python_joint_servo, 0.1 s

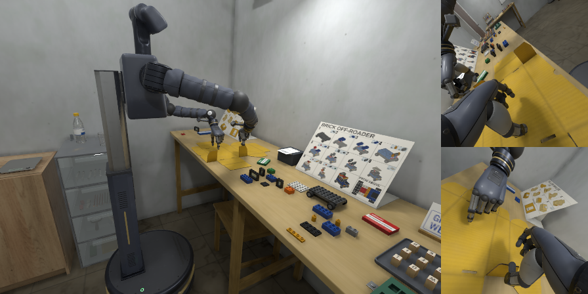R joints 75 23 -103 66 121 -31 -53, 606 -23 79, 4 12 -99, 30 95 12, 22, tips 17 21 106, 17 72 108, 6 44 74, -10 40 66, -21 39 60. L joints 37 35 -53 89 78 -65 -54, 485 106 41, 1 0 -100, -4 100 0, 44, tips 15 -7 125, 15 -87 126, 6 -44 71, -10 -41 62, -21 -40 56. Torso joints 851. Base. Camera -93 -1082 477, 44 84 -32, 89 -45 3
right.servo_j([1.301, 0.404, -1.800, 1.148, 2.118, -0.549, -0.922])
right.gripper.move(0.022)
right.move_thumb(0.017, 0.021, 0.106)
right.move_index(0.017, 0.072, 0.108)
right.move_middle(0.006, 0.044, 0.074)
right.move_ring(-0.010, 0.040, 0.066)
right.move_little(-0.021, 0.039, 0.060)
left.servo_j([0.646, 0.609, -0.928, 1.552, 1.364, -1.130, -0.946])
left.gripper.move(0.044)
left.move_thumb(0.015, -0.007, 0.125)
left.move_index(0.015, -0.087, 0.126)
left.move_middle(0.006, -0.044, 0.071)
left.move_ring(-0.010, -0.041, 0.062)
left.move_little(-0.021, -0.040, 0.056)
torso.move(0.851)
base.move(0.000, 0.000, 0.000)

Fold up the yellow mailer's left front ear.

right.servo_j([1.331, 0.411, -1.811, 1.167, 2.125, -0.561, -0.901])
right.move_thumb(0.017, 0.022, 0.107)
right.move_index(0.017, 0.073, 0.108)
right.move_ring(-0.010, 0.040, 0.065)
left.servo_j([0.660, 0.613, -0.949, 1.545, 1.378, -1.117, -0.946])
left.gripper.move(0.049)
left.move_thumb(0.015, -0.003, 0.125)
left.move_index(0.015, -0.091, 0.126)
left.move_middle(0.006, -0.043, 0.074)
left.move_ring(-0.010, -0.041, 0.064)
left.move_little(-0.021, -0.040, 0.058)
base.move(0.000, 0.000, 0.001)
